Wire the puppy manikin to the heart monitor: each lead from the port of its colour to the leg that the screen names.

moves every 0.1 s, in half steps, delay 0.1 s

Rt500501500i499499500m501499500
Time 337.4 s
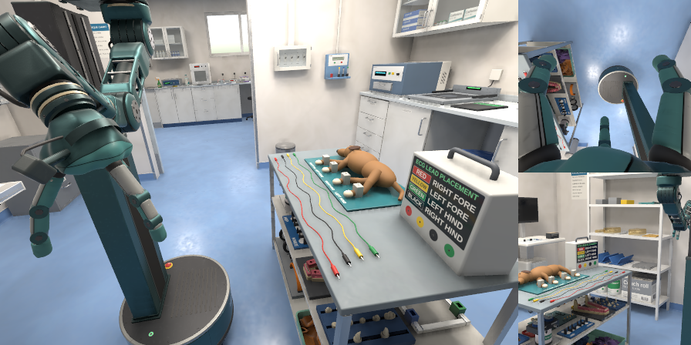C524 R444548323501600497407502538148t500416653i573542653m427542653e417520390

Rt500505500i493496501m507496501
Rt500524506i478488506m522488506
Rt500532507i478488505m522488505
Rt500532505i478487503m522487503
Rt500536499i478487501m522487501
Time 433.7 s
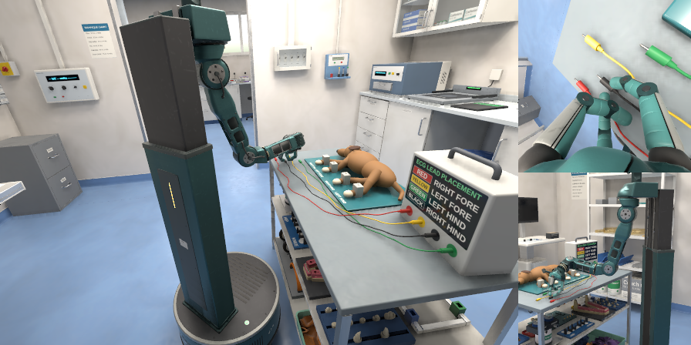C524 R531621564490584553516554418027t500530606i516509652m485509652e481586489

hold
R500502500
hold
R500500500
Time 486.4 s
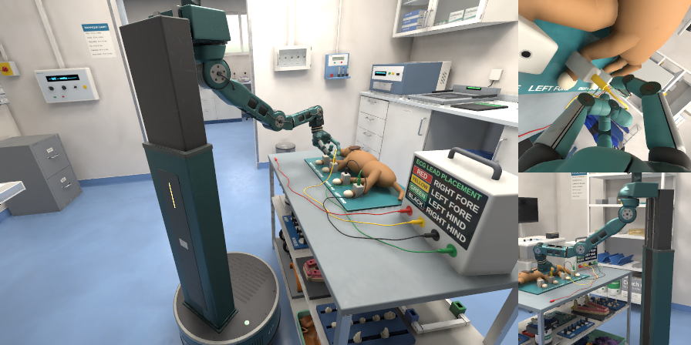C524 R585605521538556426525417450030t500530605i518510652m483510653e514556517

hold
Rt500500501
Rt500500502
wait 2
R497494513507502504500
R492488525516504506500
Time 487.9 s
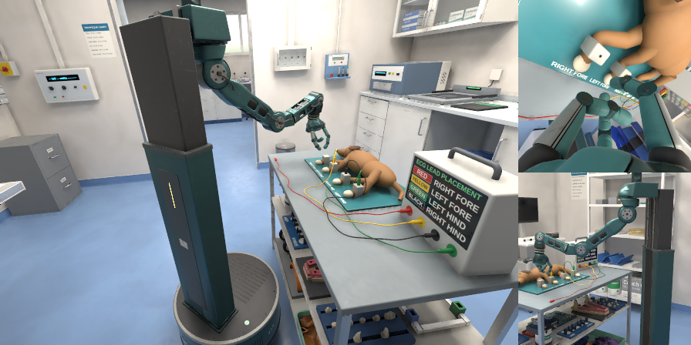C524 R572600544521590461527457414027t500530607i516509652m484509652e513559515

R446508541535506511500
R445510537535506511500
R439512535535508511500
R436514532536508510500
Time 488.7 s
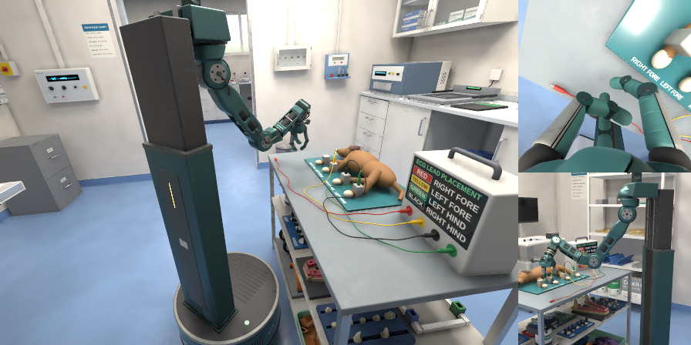C524 R544606560504599513521512403027t500530607i516509652m484509652e495578502

R422522517535504511500
R425520514535506511500
R427520511535506511500
R433518508535504511500
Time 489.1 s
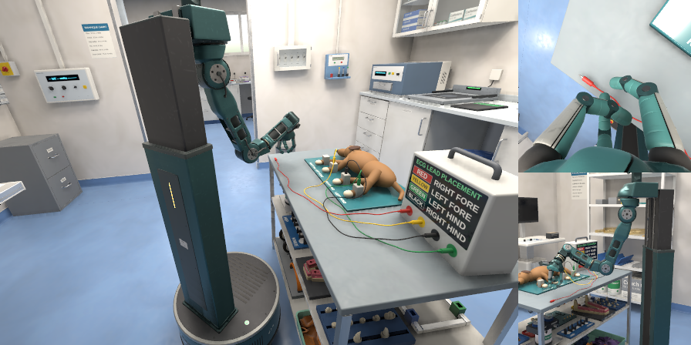C524 R526610564497592539515539409027t500530607i516509652m484509652e479586492

R452516507529502509500
R472512505519502506500
R487506502509502505500
hold
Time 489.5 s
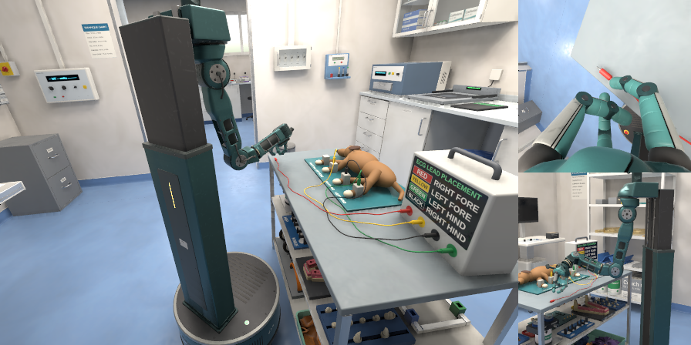C524 R519612566493585553511553416027t500530607i516509652m484509652e471588486

R500502500500500500500
hold
R500504503
R498526517
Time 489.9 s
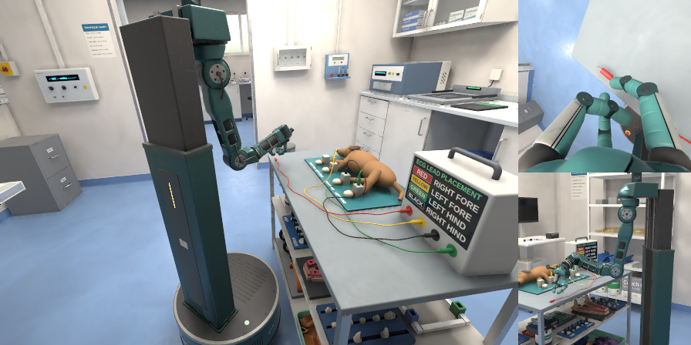C524 R519613566493585553511553416027t500530607i516509652m484509652e471588486

R497546531
R498544530
R499530520
R498518509
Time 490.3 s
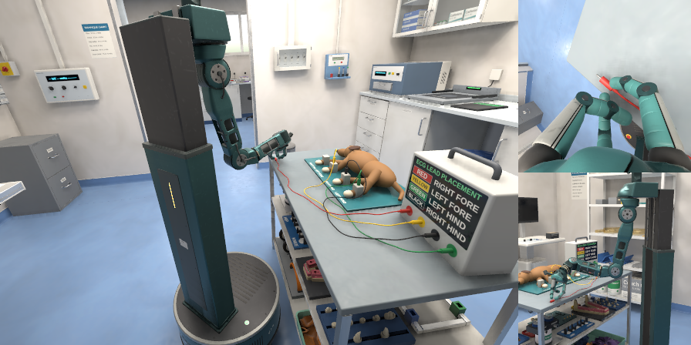C524 R518621572493585552511553416027t500530607i516509652m484509652e471588488

R497508503
R499504502
hold
hold
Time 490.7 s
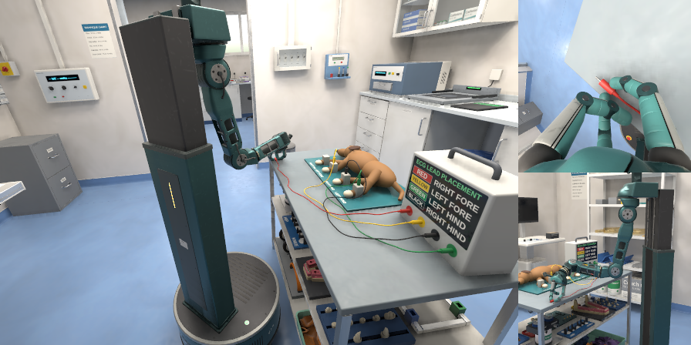C524 R518623572493585553511553416027t500530607i516509652m484509652e471588488

hold
hold
Ri492495500m509495500
hold
hold
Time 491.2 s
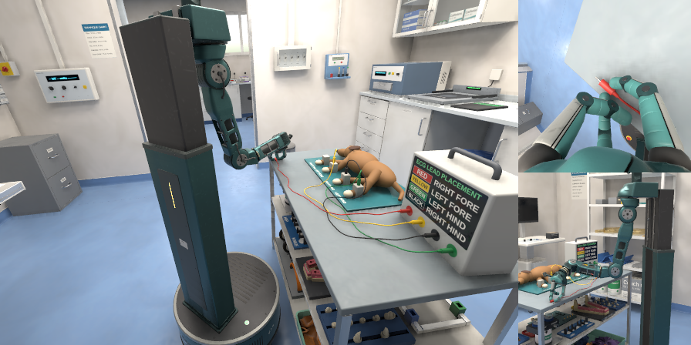C524 R518622572493585553511553416023t500530607i513507653m487507653e471588488

Ri492495499m508495499
Ri488493497m512493497
Ri487492496m514492495
Rt500500499i484490492m517490491
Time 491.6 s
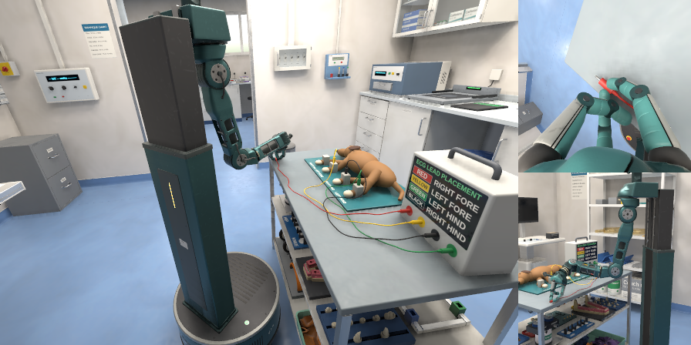C524 R518622572493585553511553416019t500529607i511506655m489506656e471588488

Rt500500498i484490490m517490490
Ri486492491m515491491
hold
hold
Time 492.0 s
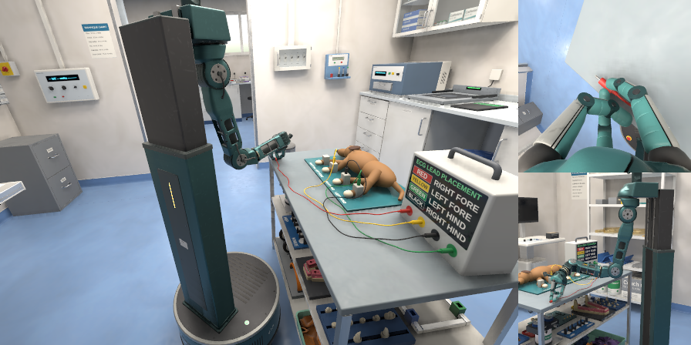C524 R518622572493585553511553416018t500530605i510506655m490506655e471588488

hold
R500494500
R500482500
R500464500t500500502i497498497m502499497
